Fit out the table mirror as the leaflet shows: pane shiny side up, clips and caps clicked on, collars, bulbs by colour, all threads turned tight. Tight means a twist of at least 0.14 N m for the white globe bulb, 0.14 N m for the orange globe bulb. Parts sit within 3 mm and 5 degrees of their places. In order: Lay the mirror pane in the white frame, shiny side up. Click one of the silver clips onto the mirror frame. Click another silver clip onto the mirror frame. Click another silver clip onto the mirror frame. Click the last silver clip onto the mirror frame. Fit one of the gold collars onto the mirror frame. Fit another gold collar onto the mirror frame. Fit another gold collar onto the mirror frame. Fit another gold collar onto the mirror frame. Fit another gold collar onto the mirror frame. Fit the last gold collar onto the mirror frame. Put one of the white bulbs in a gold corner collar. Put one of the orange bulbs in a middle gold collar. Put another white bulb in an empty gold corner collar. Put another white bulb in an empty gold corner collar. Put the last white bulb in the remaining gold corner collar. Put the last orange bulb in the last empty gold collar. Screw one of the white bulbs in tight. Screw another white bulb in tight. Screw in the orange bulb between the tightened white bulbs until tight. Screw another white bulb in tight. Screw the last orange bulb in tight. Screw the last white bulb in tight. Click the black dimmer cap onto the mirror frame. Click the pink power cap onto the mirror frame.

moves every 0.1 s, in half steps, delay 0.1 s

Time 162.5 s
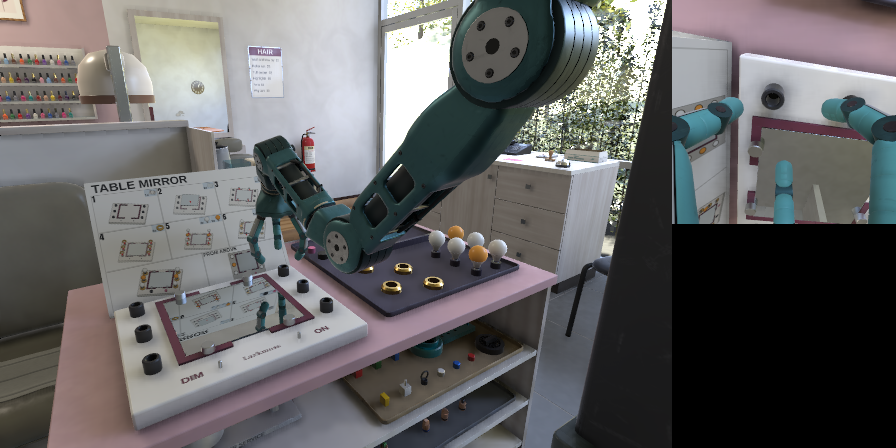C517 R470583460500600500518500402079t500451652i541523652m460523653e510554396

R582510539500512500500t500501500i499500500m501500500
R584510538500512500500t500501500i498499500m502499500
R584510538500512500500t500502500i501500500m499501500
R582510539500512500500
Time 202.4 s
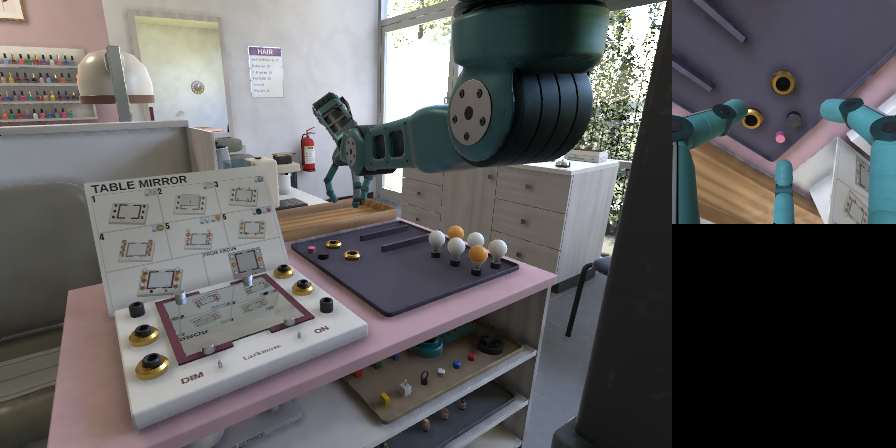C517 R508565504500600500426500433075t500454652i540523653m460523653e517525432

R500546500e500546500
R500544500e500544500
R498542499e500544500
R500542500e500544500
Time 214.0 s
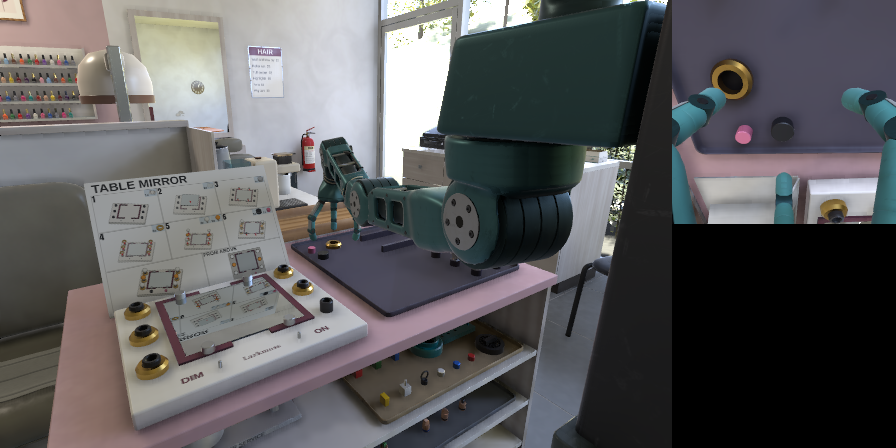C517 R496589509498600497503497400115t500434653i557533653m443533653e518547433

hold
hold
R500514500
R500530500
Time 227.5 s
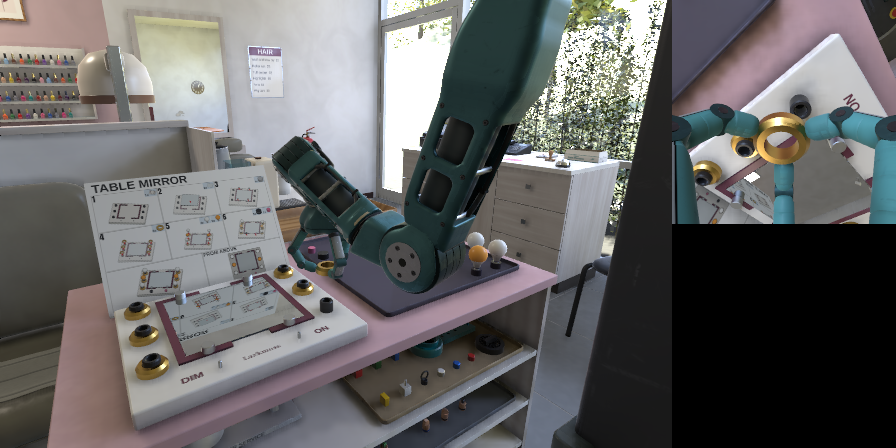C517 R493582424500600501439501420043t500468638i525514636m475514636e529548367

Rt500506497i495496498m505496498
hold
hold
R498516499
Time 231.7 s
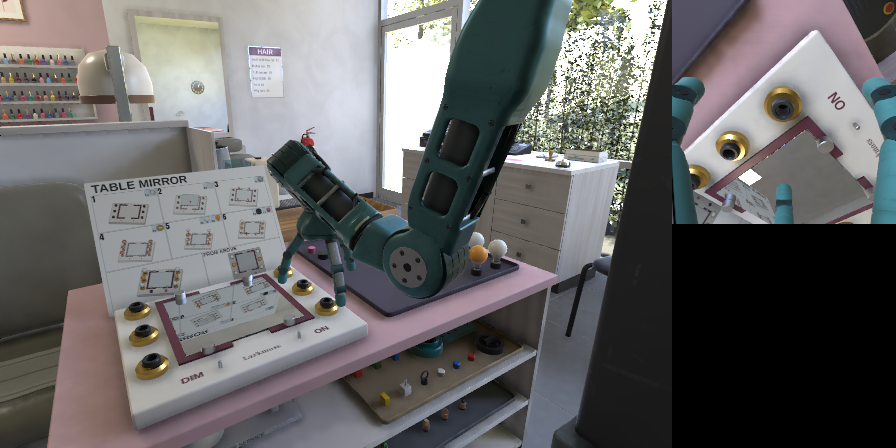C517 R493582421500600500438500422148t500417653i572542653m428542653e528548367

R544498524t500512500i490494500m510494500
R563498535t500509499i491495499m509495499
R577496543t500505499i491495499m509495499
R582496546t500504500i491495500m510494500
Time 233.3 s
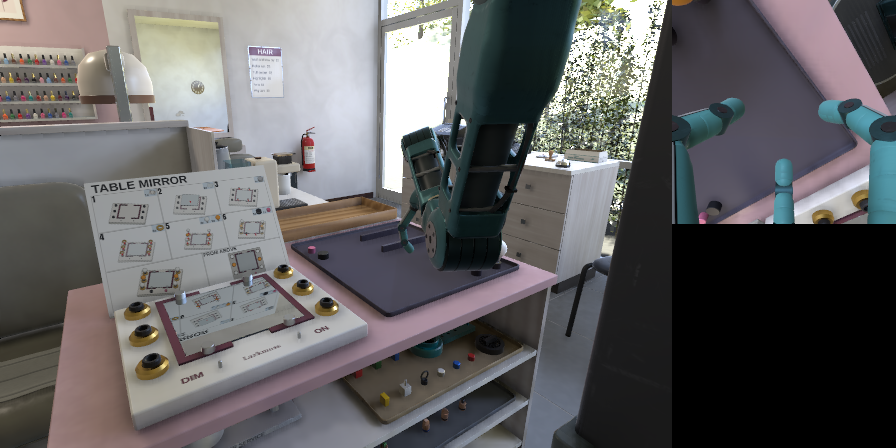C517 R553579455500600499438499421075t500452652i538522652m462522652e544547380

R582494546t500503500i501500500m499500500
R582496546
R582496546
R582496546
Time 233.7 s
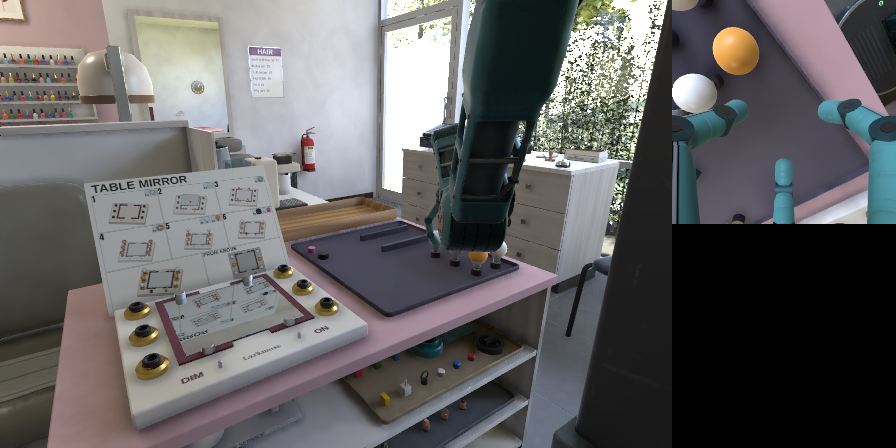C517 R572578466500600499438499421073t500455652i539522652m462522652e551542391

R584494547
R582494546
R582494546
R581496543
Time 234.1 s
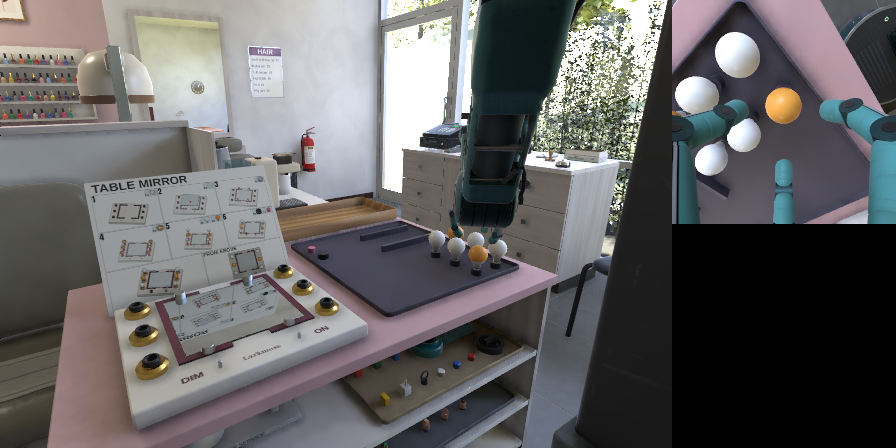C517 R587577475500600499438499421073t500455652i539523652m461522652e557537399

R572496540
R556496531
R536498521
R517498510
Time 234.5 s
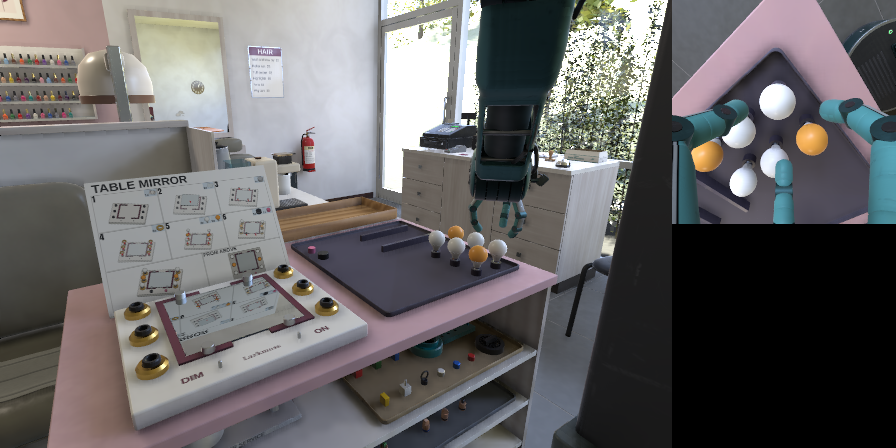C517 R601577482500600499438499421074t500455652i539523652m461522652e566529407

hold
hold
R498518499t500504500i497498500m503498500
R499536502t500505500i496498500m504498500
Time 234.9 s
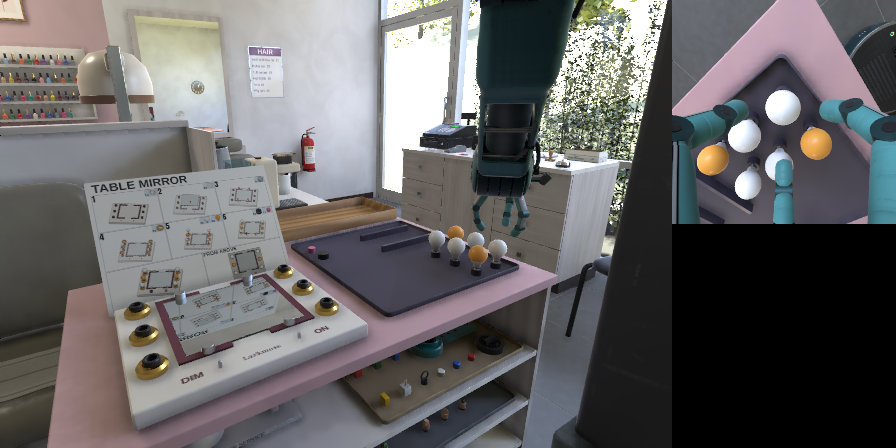C517 R602577483500600500438500421073t500456652i539522652m462522652e567527408

R499548502t500505500i496498500
R500544504t500505500i496498500m504498500
R499538502t500505500i496498500m504498500
R500530500t500505500i496498500m504498500
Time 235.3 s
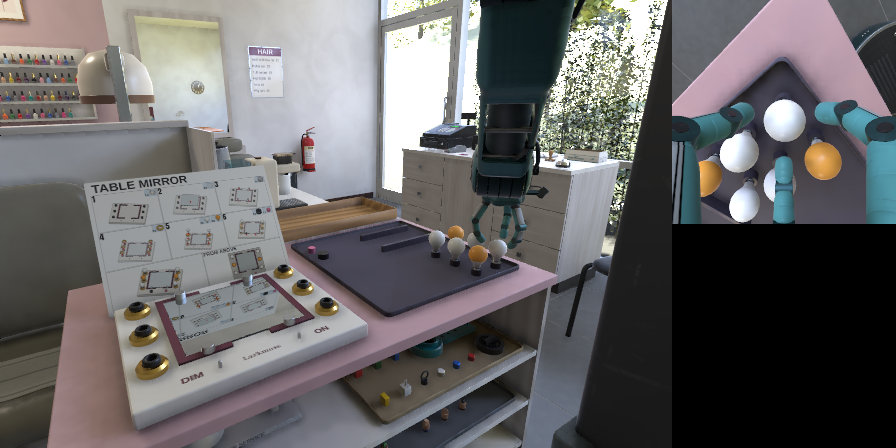C517 R602587483500600499438500421061t500462652i534520652m466520652e567527408

R500524500t500505500i496498500m504498500
R500518500t500505500i496498500m504498500
R500510500t500505500i496498500m504498500
Rt500505500i496498500m504498500
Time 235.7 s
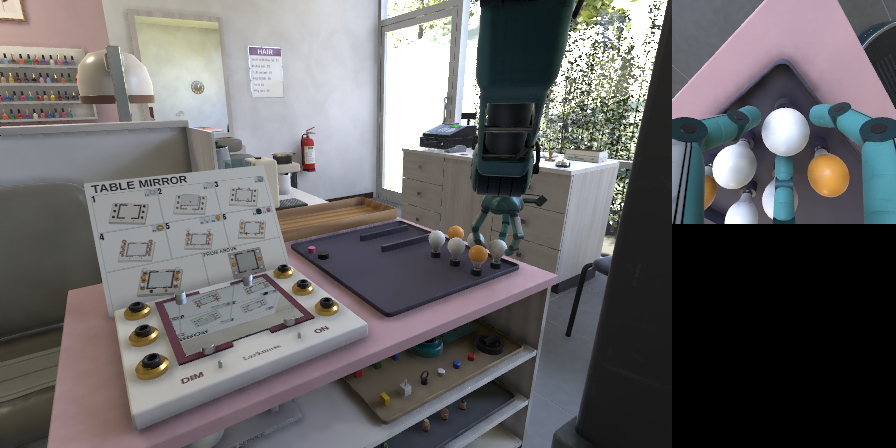C517 R602590483500600500438500421051t500468652i530517652m470517652e567527409

Rt500505500i496498500m504498500
Rt500505500i496498500m504498500
Rt500505500i496498500m504498500
Rt500499500i499499500m504498500
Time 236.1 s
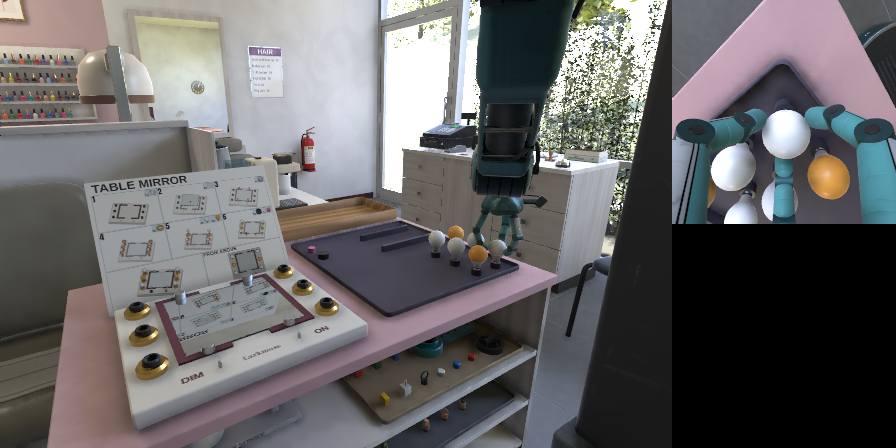C517 R602591483500600500438500421042t500473652i526515652m474515652e567527408

Rt500504498i494497498m505497498
Rt500509496i488493495m511494495
Rt500514495i483490493m516491493
hold
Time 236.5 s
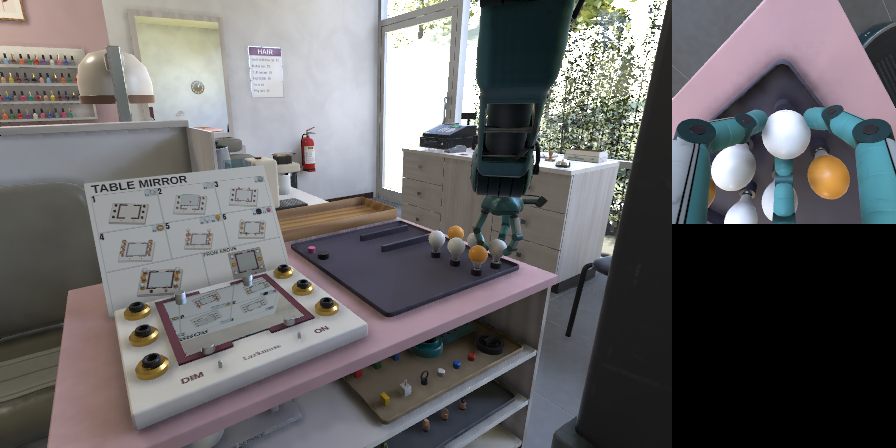C517 R602591483500600500438500421038t500475652i525514652m476514652e567527408

R500496500i484491493
R500472500
R500444500
R500420500
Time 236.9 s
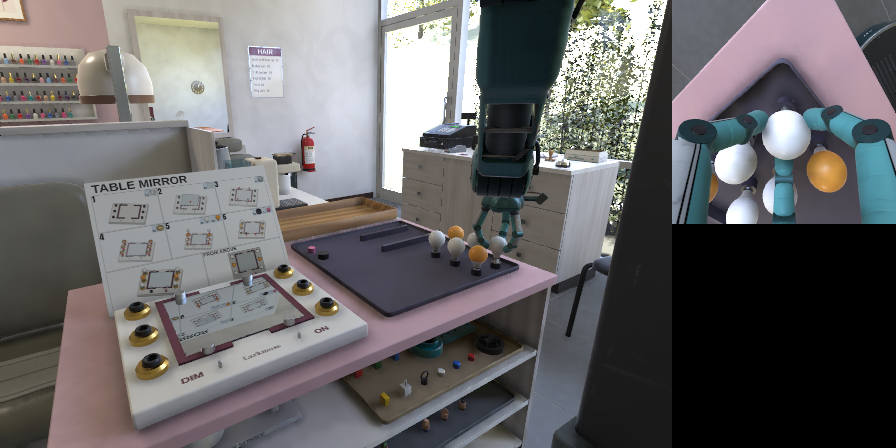C517 R602585483501600500438500421038t500475652i525514652m476514652e567527408

R495410497
R476414486499496502500
R449430472499494502500
R425454458499490502500
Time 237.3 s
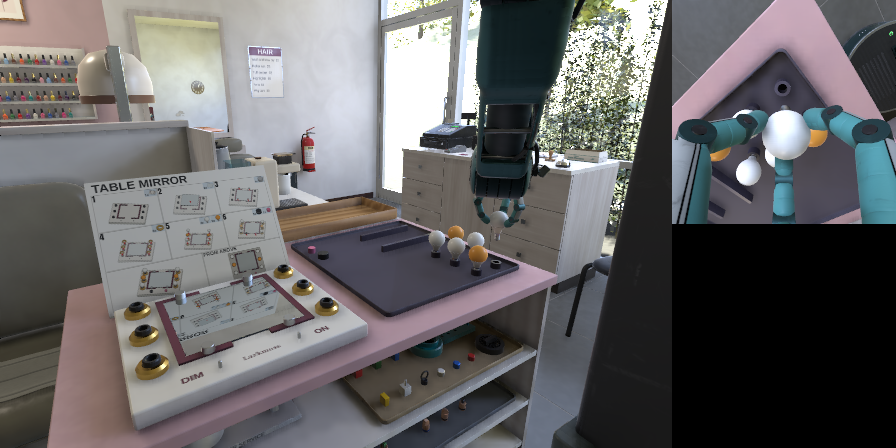C517 R598568481500600500440500420038t500475652i525514652m476514652e565529407

R410472451497490501500
R403486445497490501500
R402488446497488501500
R403492445496488502500
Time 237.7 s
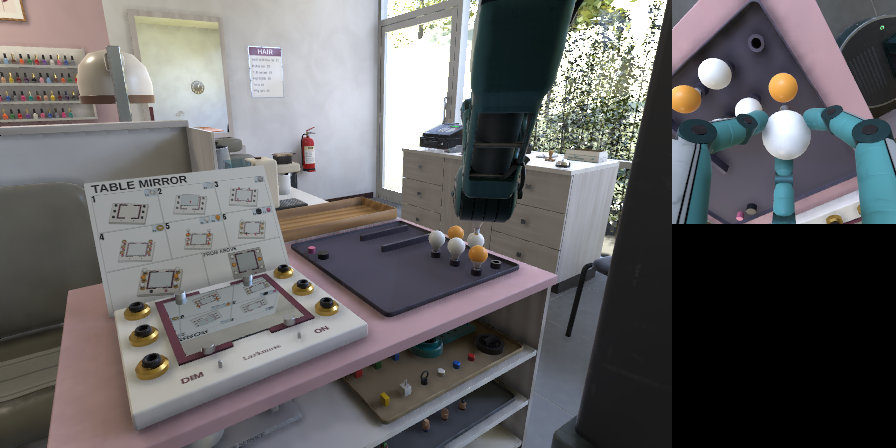C517 R579564470500600500446500416038t500475652i525514652m476514652e556537399

R404492446498488503500
R403496445499490502500
R402498446497490501500
R400500445497488501500
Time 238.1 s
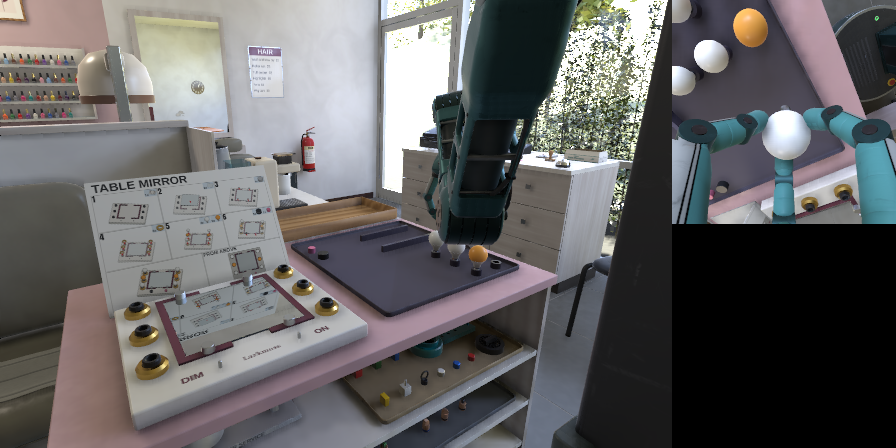C517 R559562459500600500453500412038t500475652i525514652m476514652e547543390

R402502446496488502500
R403504445496488502500
R404506446499490502500
R404510446499490502500
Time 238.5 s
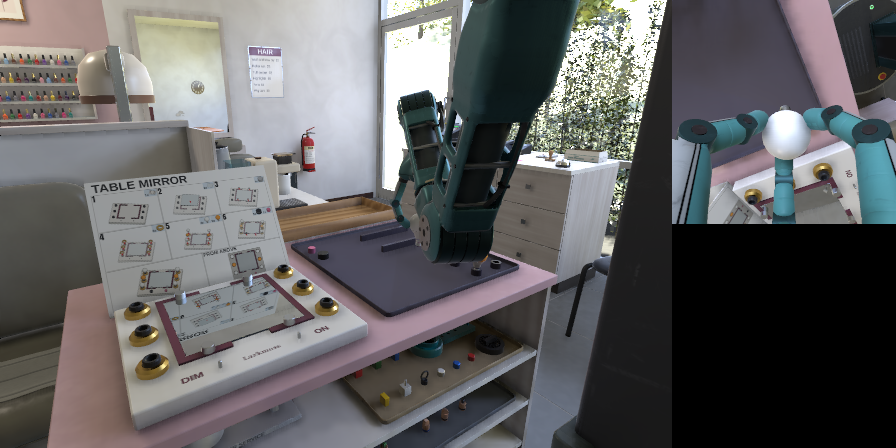C517 R539563448499600499460499408038t500475652i525514652m476514652e540546381

R403512447497490501500
R403514447497488501500
R403514447499488502500
R406518447498488503500
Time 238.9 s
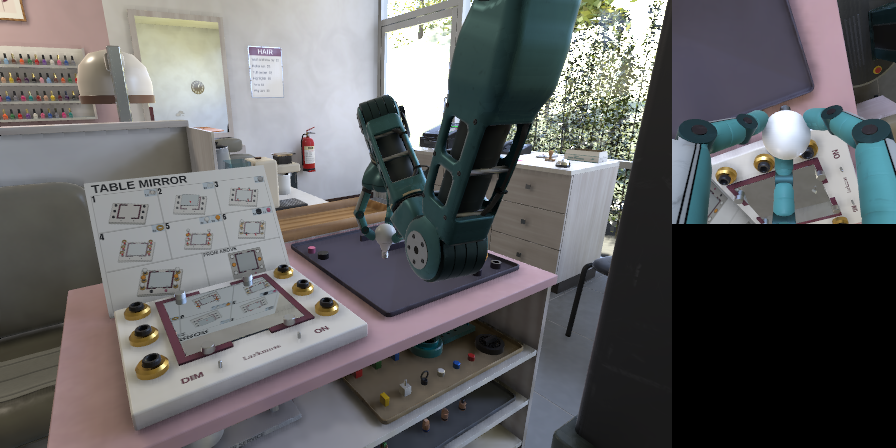C517 R519566437499600498468498405038t500475652i525514652m476514652e535548374

R406518447498490503500
R406522447497490501500
R411522450497490501500
R427520459499490502500
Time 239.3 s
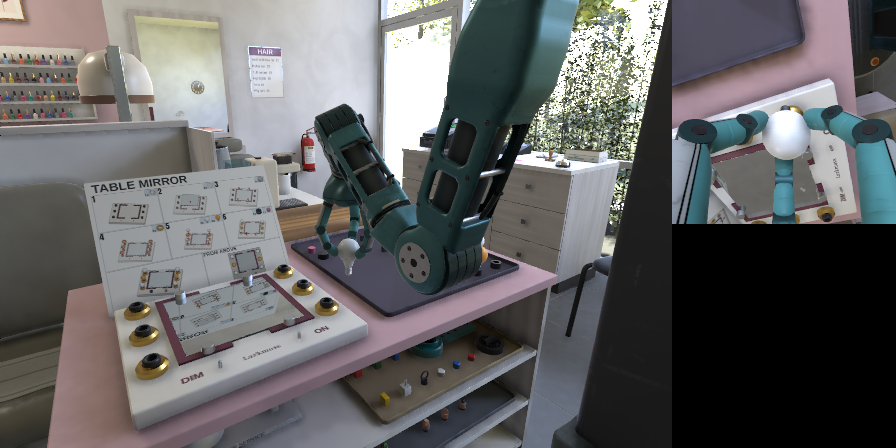C517 R500570426499600497475497403038t500475652i525514652m476514652e531548369

R447514471499494502500
R473506486
hold
R500500500
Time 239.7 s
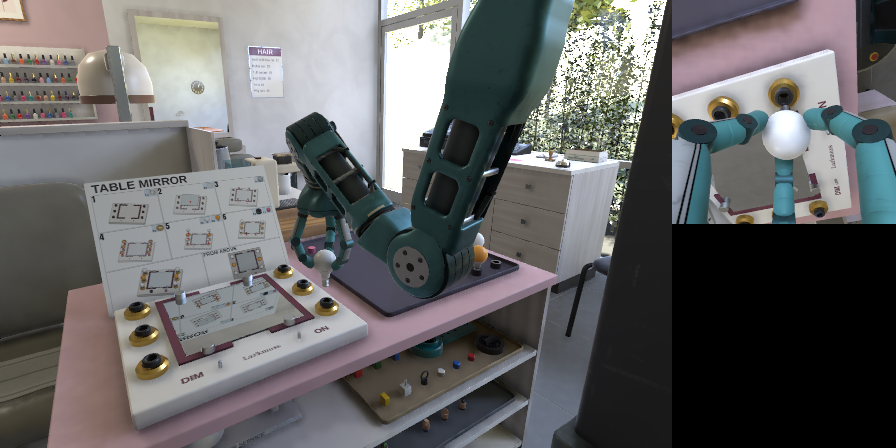C517 R493572422499600497477497403038t500475652i525514652m476514652e530548368

hold
R500502500
R502512501
R502524501
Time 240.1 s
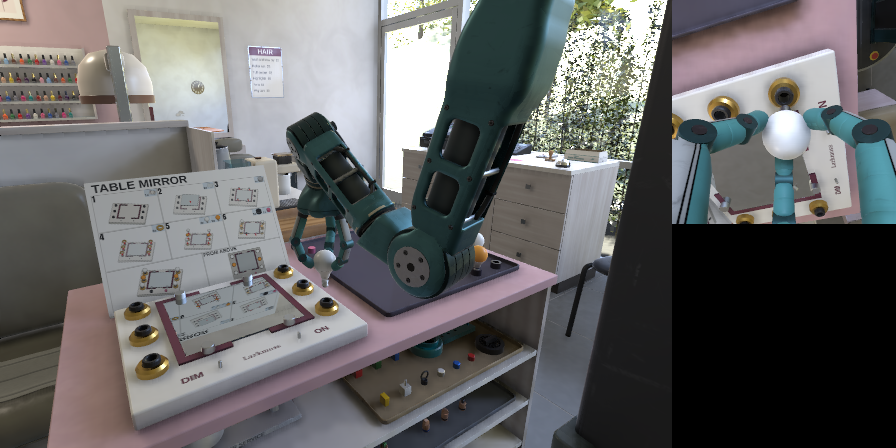C517 R493573422499600497477496403038t500475652i525514652m476514652e530548368

R502530501
R500530500
R501526498
R500522500i485490493m514492494
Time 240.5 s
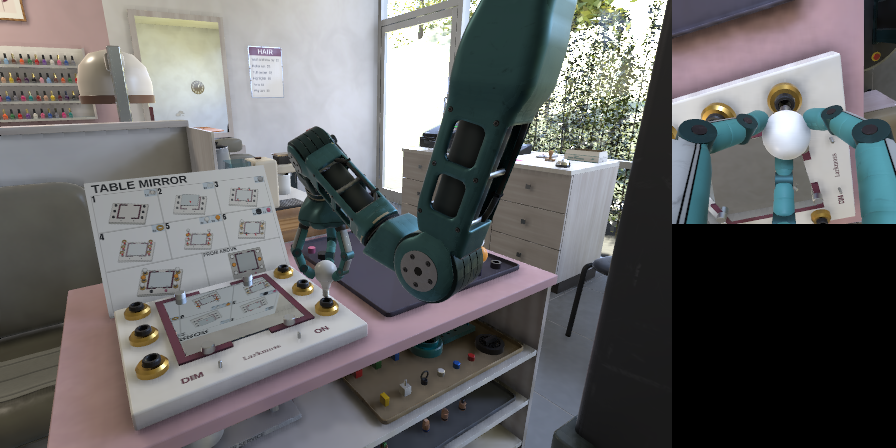C517 R493578422499600496477496403038t500475652i525514652m476514652e532549366

R500520500i485490493
R500518500i485490493
R500514500i485490493
R500510500i485490493
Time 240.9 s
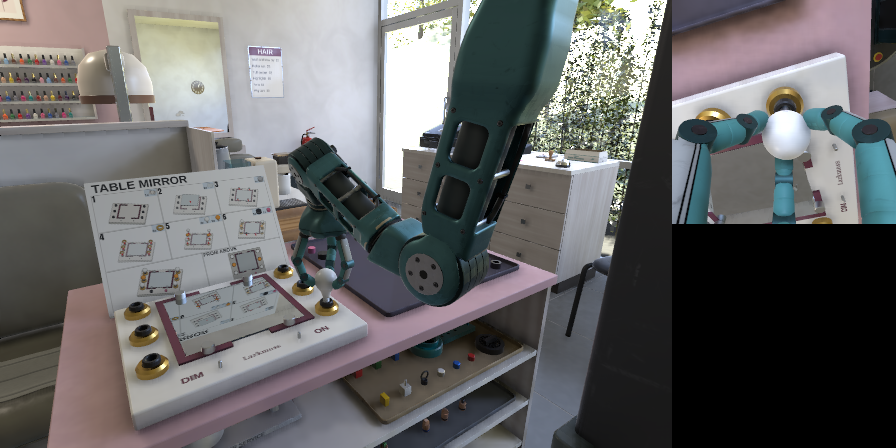C517 R493582422499600496477496403037t500475652i525514652m476514652e533549365

R500508500i485490493
Ri485490494
Ri485490494
Ri485490494
Rt500509497i489492496m511494496
Rt500503499i496497499m504498499
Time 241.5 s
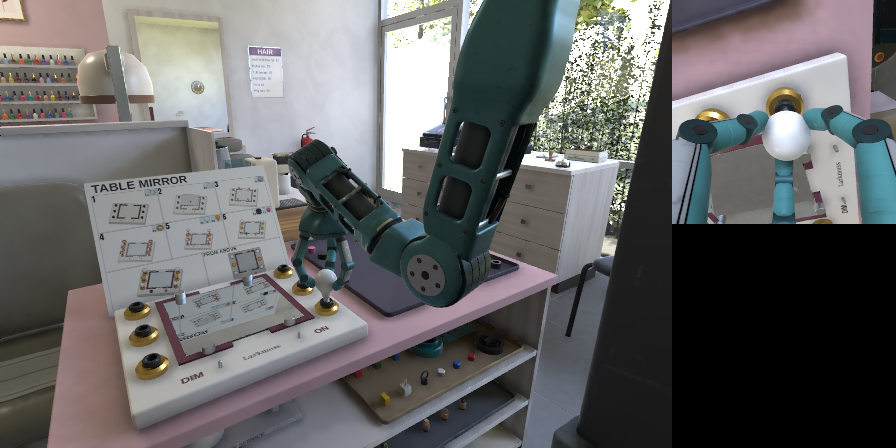C517 R493582422498600497478497403037t500476652i525514652m476514651e533549364

Rt500499500i501500500m499500500
R500504500t500499500
R500500500500502500500t500498500i501501500m498501500
Rt500497500i502501500m498501500
R500494500500502500500t500492500i505503500m495503500
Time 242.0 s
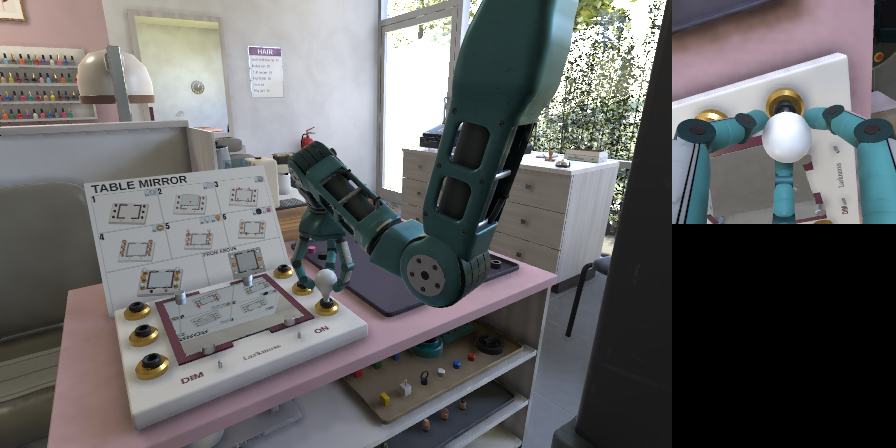C517 R493583422499600497477496403041t500474652i526515652m475515652e534550364

R502470501t500487500i510506500m490506500
R506444506t500485500i512507500m487507500
R527432518500502500500t500489500i508505500m491505500
R553438532500506500500
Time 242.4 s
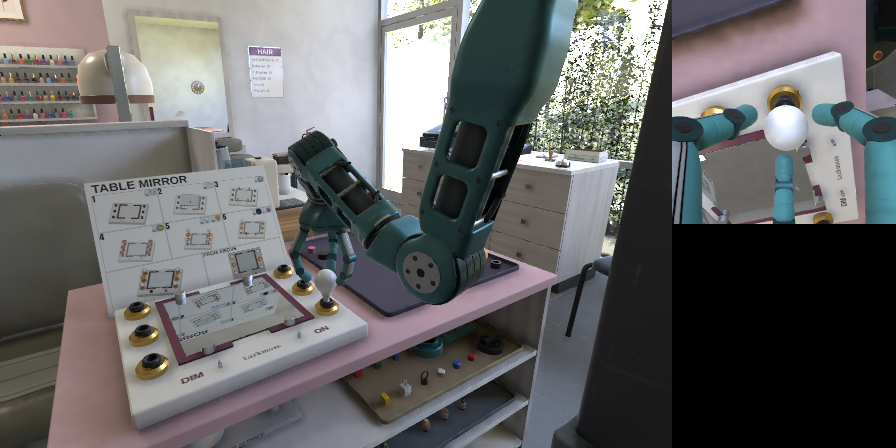C517 R494575423498600497476497403066t500459652i536521652m464521652e531549367

R578456544500508500500m498501501
R593472551501510498500
R598484554501510498500
R600490555501510498500
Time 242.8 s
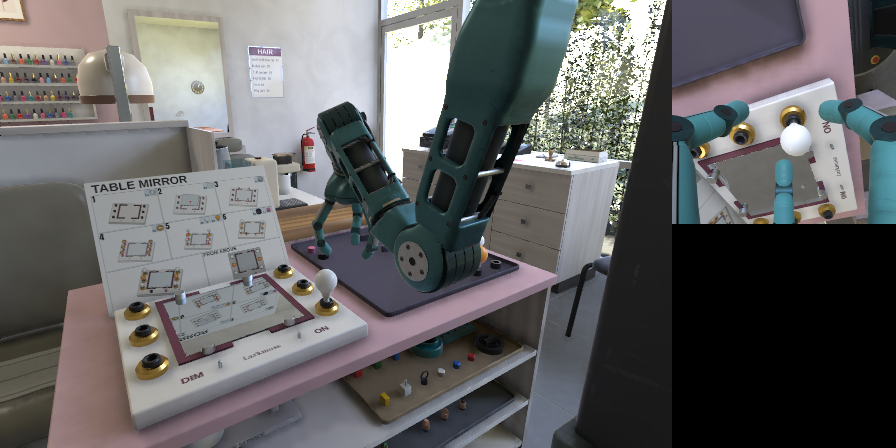C517 R508567431498600497471497404073t500456652i538522652m461523652e533548371

R600494555501510498500
R600496555501510498500
R601500557502510497500
R602504556502512497500
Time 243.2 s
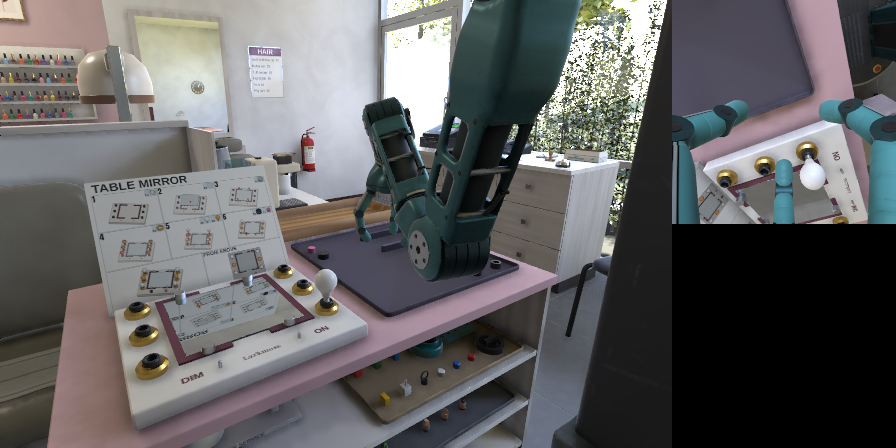C517 R531566443498600497464497407073t500456652i538522652m461523653e539547378

R600508555503512499500
R598510554503510499500
R597514555504510498500
R597516555502510497500
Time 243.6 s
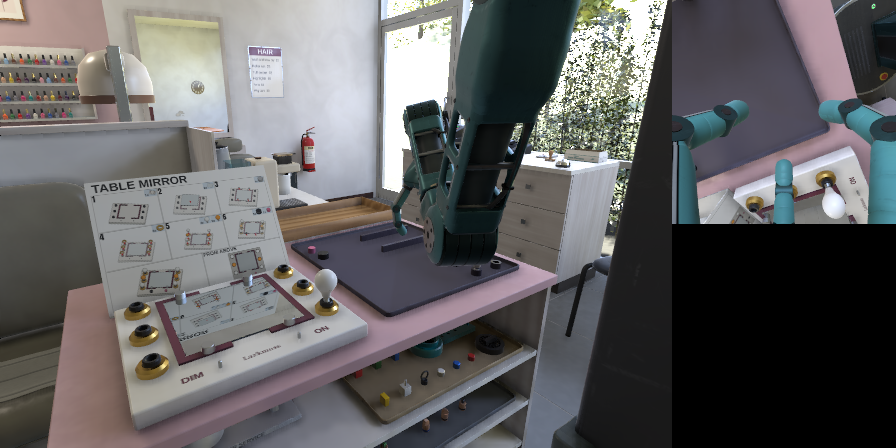C517 R552567455499600498457498410073t500456652i538522652m461523653e546545385

R598520554501510498500
R598524554503510499500
R597528553503510499500
R591528551502510497500
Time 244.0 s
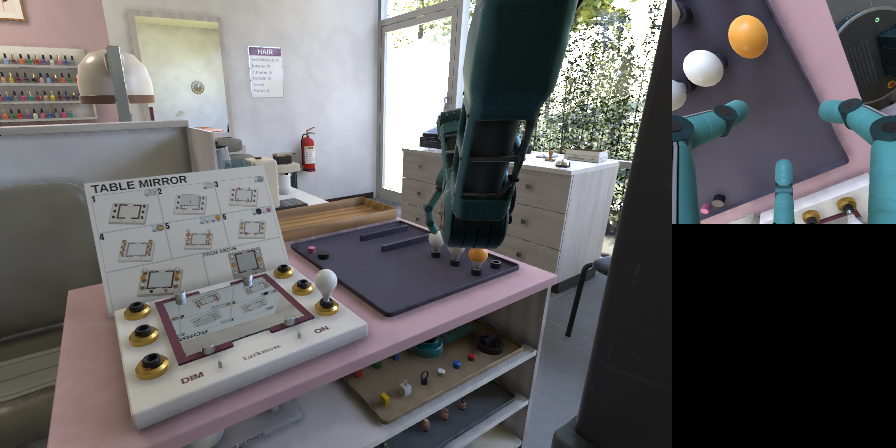C517 R572572466499600499450498413073t500456652i538522652m461523653e554541393

R573524541502508497500
R552518531504506498500
R526510515
hold
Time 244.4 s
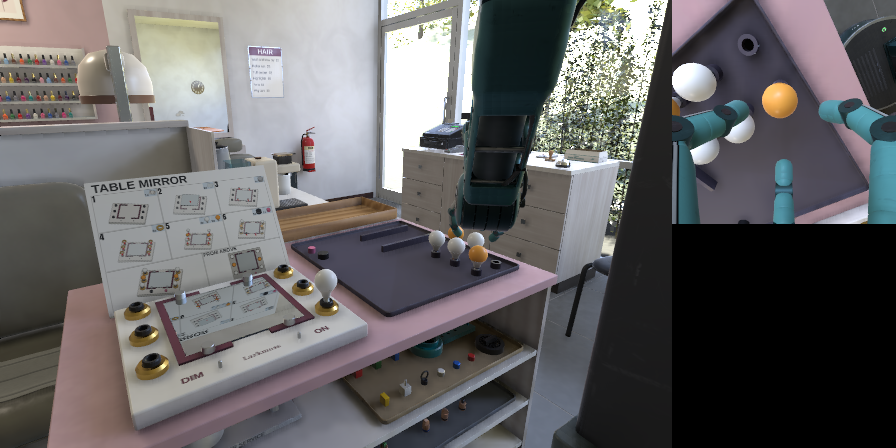C517 R585576473500600499446499416073t500456652i538522652m461523653e558537398

hold
R498500499500500500500
hold
hold
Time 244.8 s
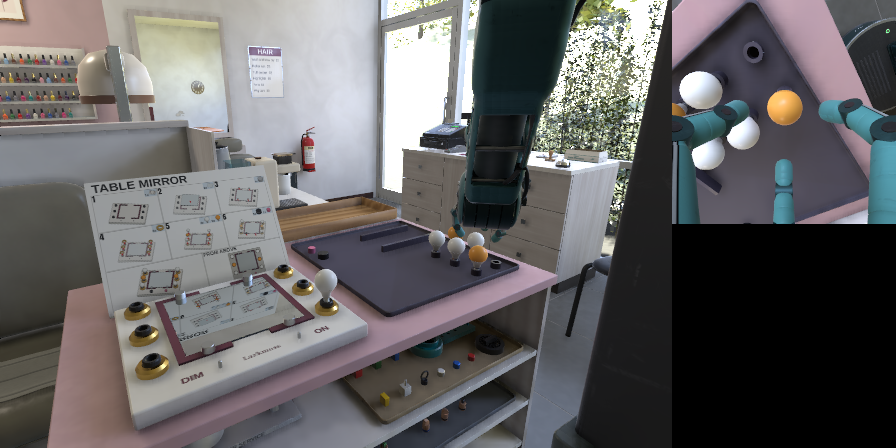C517 R586577474500600500446500416073t500456652i538522652m461523653e559537398

R499518502t500502501i498499501m503498500
R499536502t500504501i496498501m505497500
R498546499t500505500i496498500
R500544500t500506500i495497500m505497500
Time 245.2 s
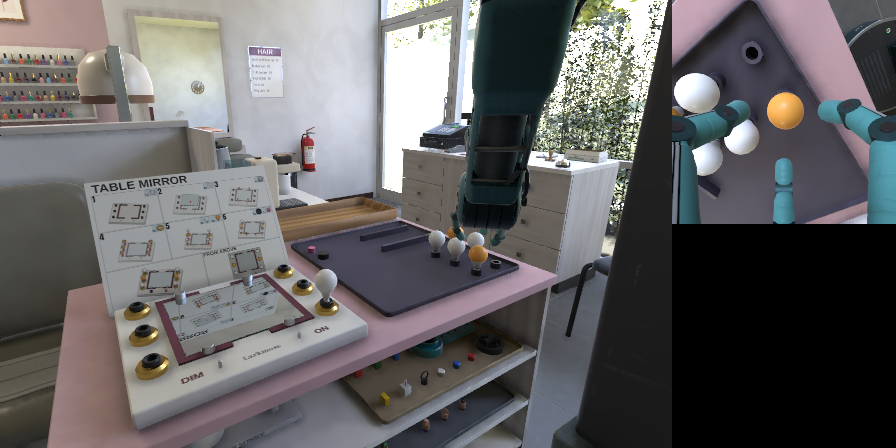C517 R586581474500600500446500416067t500458653i536521653m464521653e558538397

R500538500t500506500i495497500m505497500
R500532500t500505500m505497500
R500524500t500505500i495497500m505497500
R500518500t500506500i495497500m505497500
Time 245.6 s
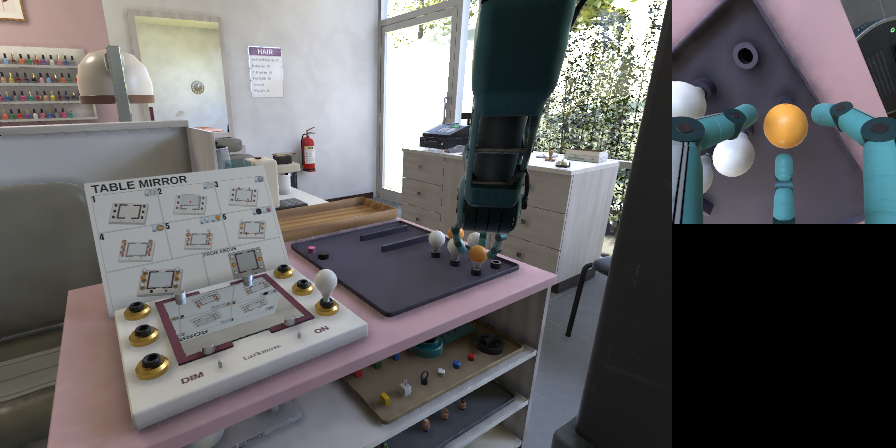C517 R586588474500600500446500416056t500465653i532518653m469518653e558538396

R500510500t500505500i495497500m505497500
Rt500505500i495497500m505497500
Rt500505500i495497500m505497500
Rt500505500i495497500m505497500
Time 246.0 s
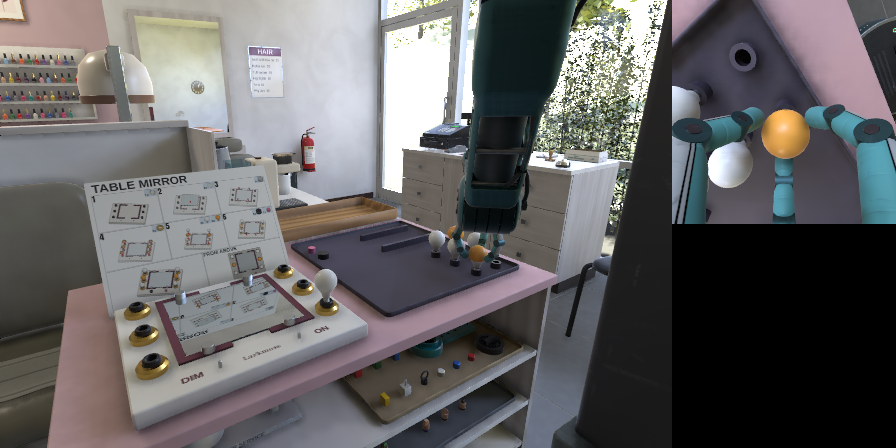C517 R586591474500600500446500416042t500471653i526515653m475514653e558538396

Rt500503499i496498499m504498499
Rt500507497i490494496m510494496
Rt500512495i484491492m516491492
Rt500513494i483490491m517490491
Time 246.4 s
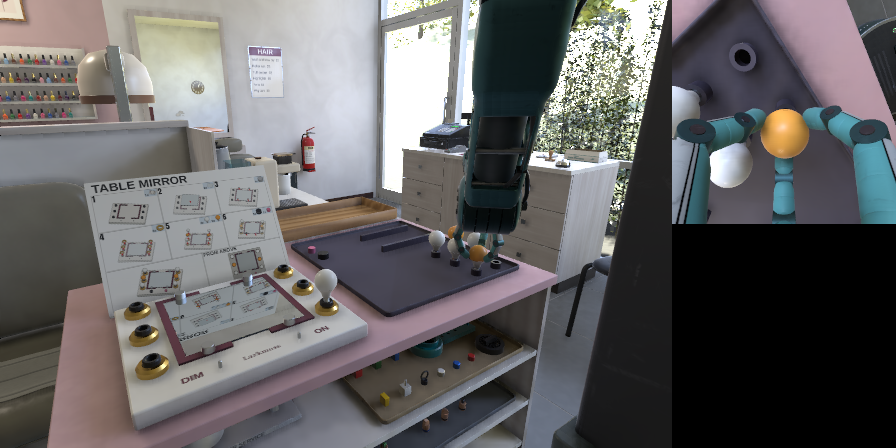C517 R586591474500600500446500416038t500473652i524514653m477513653e558538396

hold
hold
R500470500i484491493
R494442499m516491493
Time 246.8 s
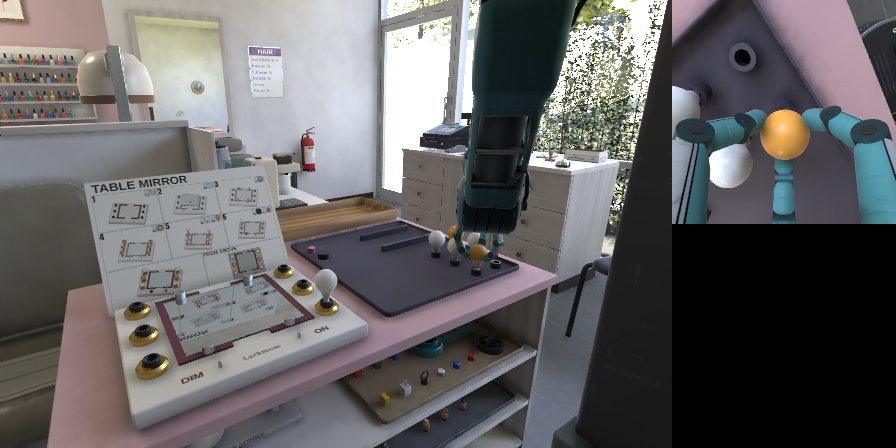C517 R586589474500600500446500416037t500474652i524514652m477513652e558538396

R467428501500496500500
R434436498500490500500
R406452498500484500500
R390470493500482500500
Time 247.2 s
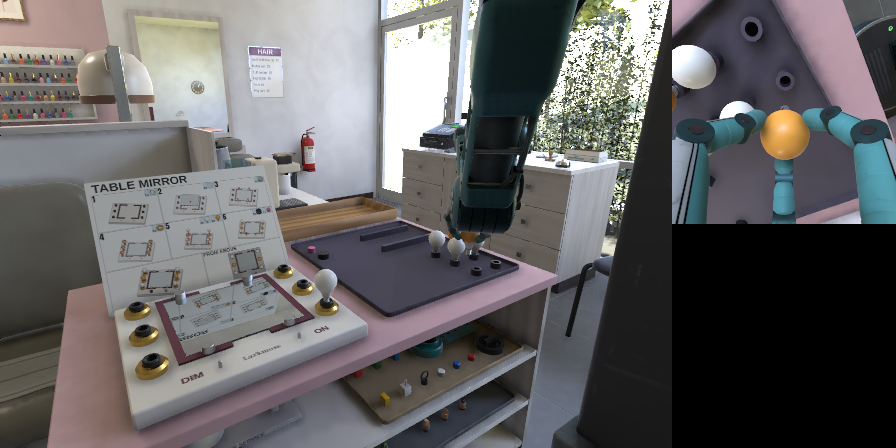C517 R575576474500600501451501413037t500474652i524514652m477513652e554539396

R383482489498484499500
R382482488500484500500
R385484486500482500500
R385486483499482502500
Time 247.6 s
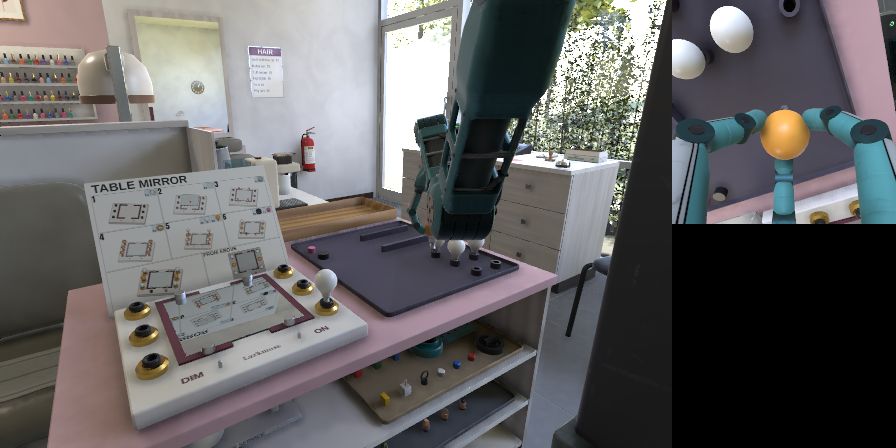C517 R551572471501600501462501407037t500474652i524514652m477513652e544541393

R387486479499484502500
R384486476500484500500
R385490474500484500500
R387492470500484500500
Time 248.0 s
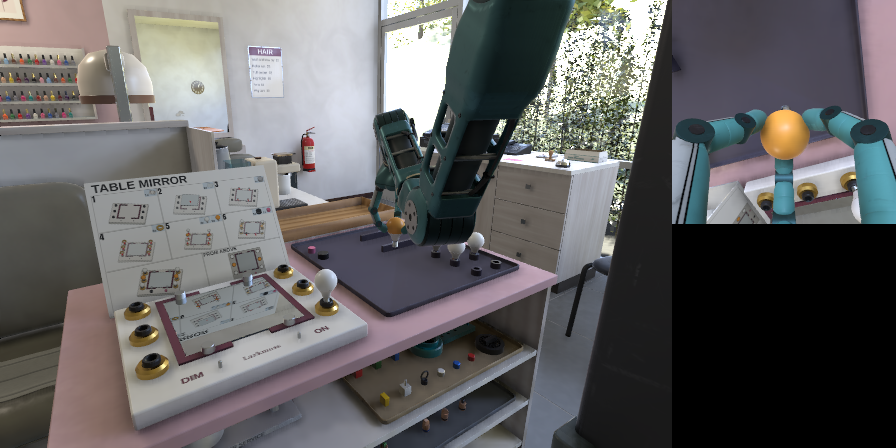C517 R527570466501600501473502404037t500474652i524514652m477513652e536542391

R388490469501484503500
R389492464501482503500
R390492463500482500500
R389494460500484500500
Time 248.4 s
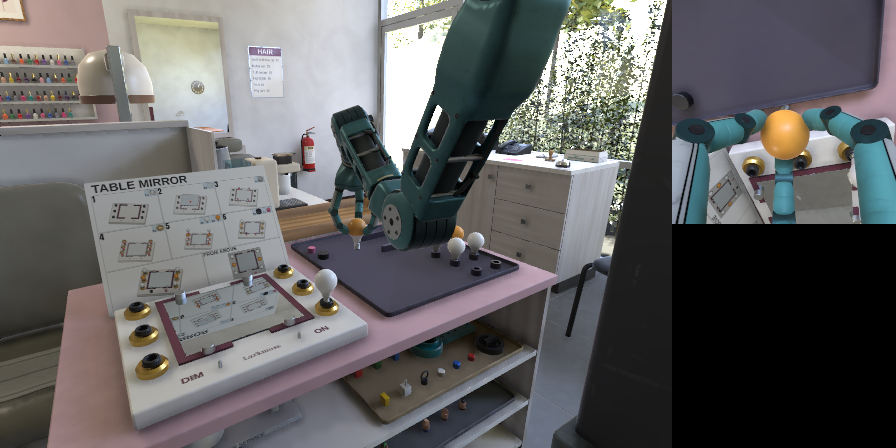C517 R505568459501600502485502401037t500474652i524514652m477513652e527541388

R388494457500484500500
R392496455499484502500
R394496451499484502500
R394500447499484502500
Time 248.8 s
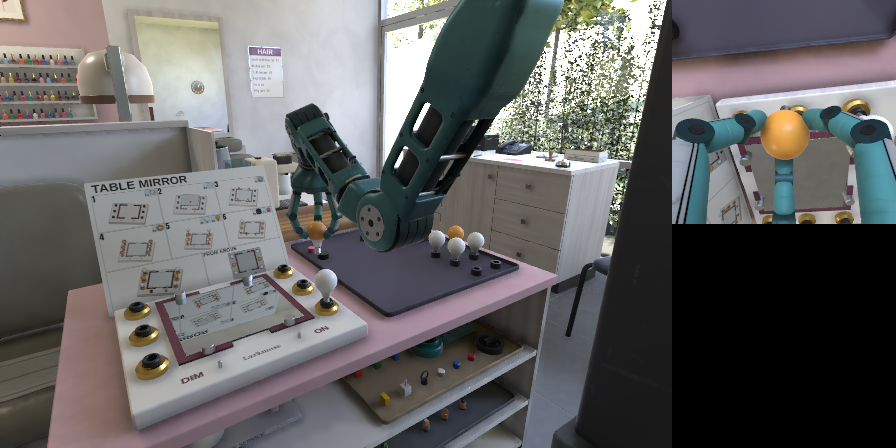C517 R485567451501600502495502400037t500474652i524514652m477513652e521540386

R395500445502484501500
R396500443502484501500
R397500442500484500500
R401502439499484502500
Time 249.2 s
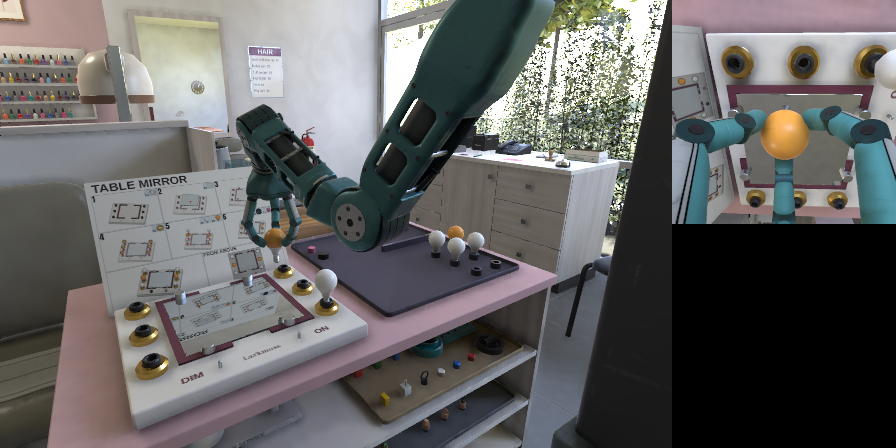C517 R461567438501600503508503400037t500474652i524514652m477513652e509537382

R403504436499484502500
R404504434502484501500
R405504430502482501500
R407506429501482503500
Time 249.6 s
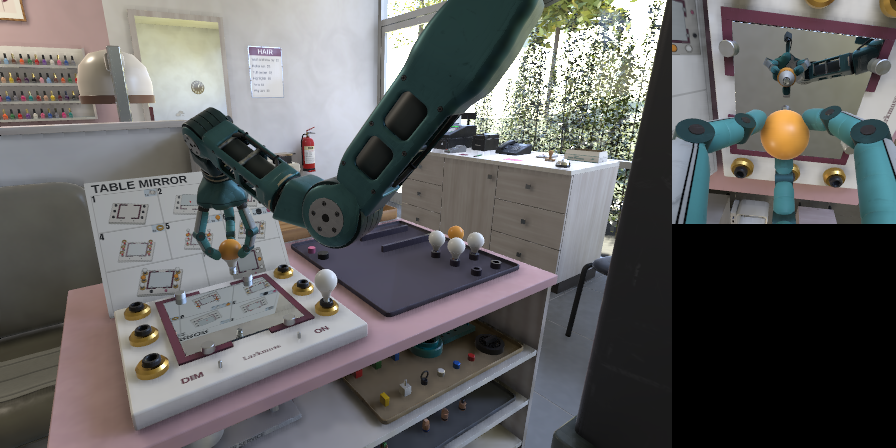C517 R441568425500600504519504402037t500474652i524514652m477513652e499534377

R411508426499484502500
R412508425499484502500
R414510421500484500500
R419512424502484501500
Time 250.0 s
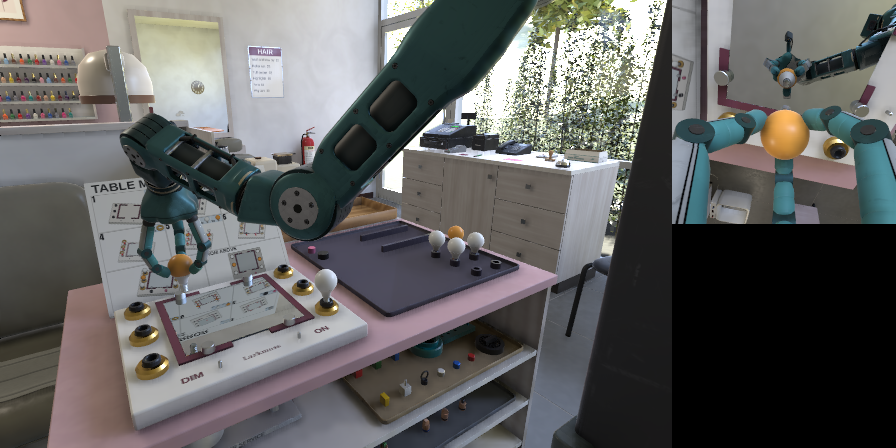C517 R423570409500600503531503405037t500474652i524514652m477513652e489528371

R434508435501486503500
R454506452499490502500
R478504475
R492500493
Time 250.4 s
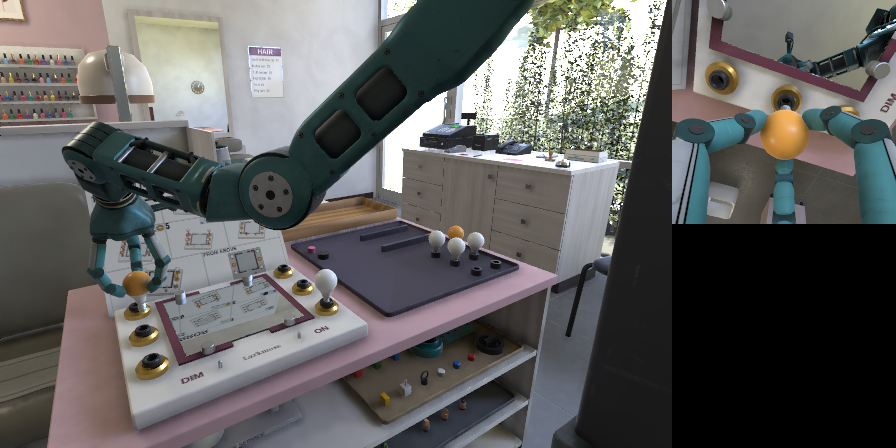C517 R412572399499600504538504407037t500474652i524514652m477513652e483523367

hold
hold
hold
R500512500
